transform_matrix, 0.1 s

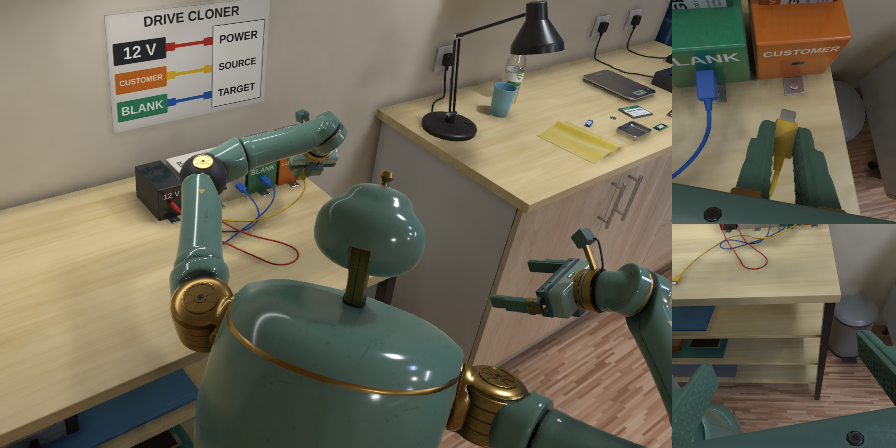R 359 -242 222, 41 76 -50, 90 -41 11, 110. L 745 281 84, 45 35 -82, 60 -80 -1, 16. Base. Camera -623 -146 938, 80 19 -57, 31 -94 12
right matrix: 0.117 0.905 0.409 0.359 0.499 -0.410 0.764 -0.242 0.859 0.114 -0.499 0.222; gripper: 0.110
left matrix: 0.665 0.596 0.451 0.745 0.482 -0.803 0.349 0.281 0.570 -0.015 -0.821 0.084; gripper: 0.016
base: 0.000 0.000 0.000

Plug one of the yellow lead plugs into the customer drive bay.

right matrix: 0.117 0.905 0.408 0.360 0.498 -0.409 0.765 -0.242 0.859 0.114 -0.498 0.222
left matrix: 0.573 0.720 0.392 0.763 0.582 -0.694 0.424 0.282 0.577 -0.015 -0.816 0.085; gripper: 0.000
